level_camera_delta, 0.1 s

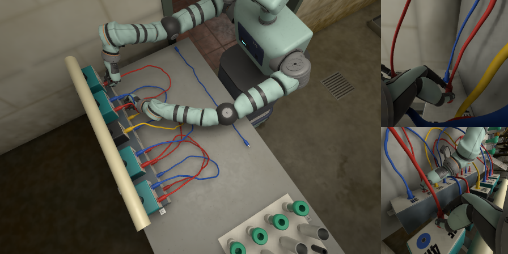R -355 709 447, -72 69 -7, 46 39 -80, 2, tips 14 30 104, 15 50 105, 6 38 53. L -317 859 413, -70 71 -11, 47 33 -82, 3, tips 15 -27 104, 13 -48 105, 5 -38 53. Base. Camera 912, -2 94 34, 100 2 0

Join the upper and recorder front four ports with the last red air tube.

R495502499500500500498t501522490i502477490m500500500 L496501496500500499497t501478491i505522489m500500500 B500500500
